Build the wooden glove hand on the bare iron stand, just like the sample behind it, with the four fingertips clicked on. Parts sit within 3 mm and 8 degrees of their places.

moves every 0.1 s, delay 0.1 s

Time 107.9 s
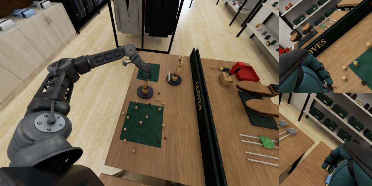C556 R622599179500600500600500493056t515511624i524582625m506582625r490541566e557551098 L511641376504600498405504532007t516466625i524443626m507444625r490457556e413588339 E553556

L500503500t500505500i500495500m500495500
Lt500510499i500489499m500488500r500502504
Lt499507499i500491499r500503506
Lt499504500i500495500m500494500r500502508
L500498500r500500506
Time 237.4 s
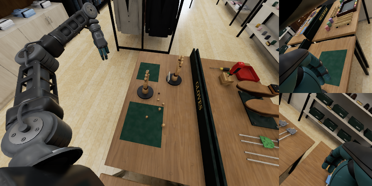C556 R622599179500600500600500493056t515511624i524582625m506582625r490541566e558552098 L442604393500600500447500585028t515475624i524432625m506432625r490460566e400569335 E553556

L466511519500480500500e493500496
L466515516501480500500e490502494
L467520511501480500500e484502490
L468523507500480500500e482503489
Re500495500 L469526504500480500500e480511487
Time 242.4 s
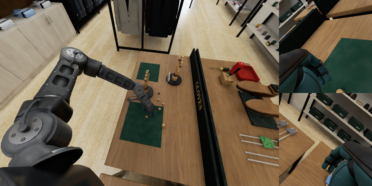C556 R622599179500600500600500493056t515511624i524582625m506582625r490541566e557551098 L515678325500600500424500565028t515475624i524432625m506432625r490460566e426577344 E553556

hold
hold
L499506498500506500500
L498514497500511500500
L498521496500513500500
L499524497500511500500t500496500i500505500m500505500
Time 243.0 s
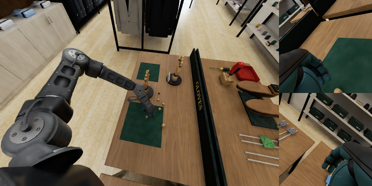C556 R622599179500600500600500493056t515511624i524582625m506582625r490541566e557551098 L515680324500600500429500570028t515475624i524432625m506432625r490460566e428579344 E553556

L499523498500507500500
L500519499500503500500t500496500i500505500m500505500
L500511500t500497500i500506500m500505500
Lt500497500i500505500m500505500
Lt500497500i500506500m500505500
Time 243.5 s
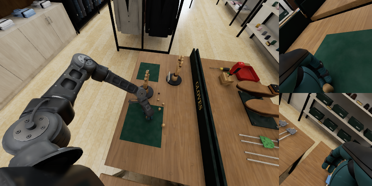C556 R622599179500600500600500493056t515511624i524582625m506582625r490541566e557551098 L514690323500600500437500578017t515470624i524438626m506438625r490460566e434585344 E553556

Lt500497500i500506500m500505500
Lt500501500i500506500m500503500
Lt500494498i499503498m500503498r500500499
Lt501486496i498505497m500505497r500500497
Lt502482495i498505497m500506497
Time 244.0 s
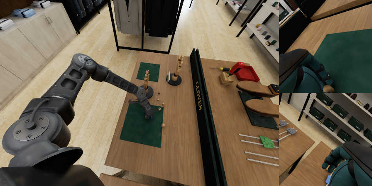C556 R622599179500600500600500493056t515511624i524582625m506582625r490541566e557551098 L514690323500600500437500578011t515470624i524445626m506443626r490460566e434585344 E553556

Lt502487496i499505498m500505498r500500497
Lr500500497
L500498500t501488496i499506498m499506497
L500490500500499500500r500500497
L500480502500498500500t501487496i498507497
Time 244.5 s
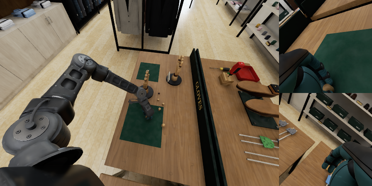C556 R622599179500600500600500493056t515511624i524582625m506582625r490541566e557551098 L514690323500600500437500578009t516467624i524443625m506442625r490460561e433585344 E553556

L499468507500496500500r500499497e485482501
L498460513500493500500r500499497e480479500
L498454521500491500500t501486496m500506497e475480498
L498453526500489500500m500507497r500499498e473484496
L498453530499488500500e474486495
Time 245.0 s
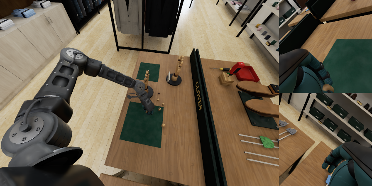C556 R622599179500600501600500493056t515511624i524582625m506582625r490541566e557551098 L514674328500600500430500572009t516467624i523444625m506443625r490459557e425577344 E553556

L498455532499487500500t501485495i499508497r499498499e477487495
L498456534499487500500
L498457534500487500500
L498458536500487499500t501484495m500508496
L498459537500486499500
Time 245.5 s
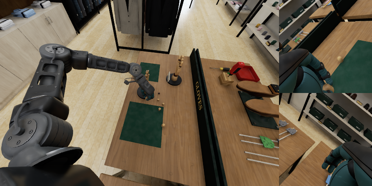C556 R622599179500600501600500493056t515511624i524582625m506582625r490541566e557551098 L513651344501600499416501554009t516467624i524444625m506442625r489456555e413571341 E553556

L498460539500486500500
L498460539500488500500
L498463539500489500500
L498466538500490500500
L499475534500492500500
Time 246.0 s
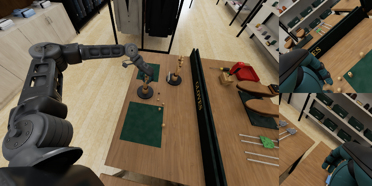C556 R622599179500600501600500493056t515511624i524582625m506582625r490541566e557551098 L512630364502600499406502534009t516467624i524444625m506442625r489456555e409569340 E553556

L499485528500495500500
L499498516500497500500
L500506506
L500510501e501497499
L500509500
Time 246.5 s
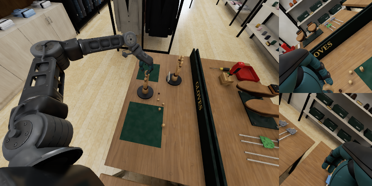C556 R622599179500600500600500493056t515511624i524582625m506582625r490541566e557551098 L512624376502600499403502526009t516467624i524444625m506442625r489456555e412568341 E553556

L500505501
hold
hold
hold
L500504499500504499500
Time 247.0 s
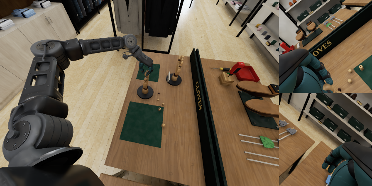C556 R622599179500600500600500493056t515511624i524582625m506582625r490541566e557551098 L512627376502600499403502526009t516467624i524444625m506442625r489456555e412567341 E553556

L501508499500508499500
L501511499500508500500
L501511499500506500500
L500512499
L499512499
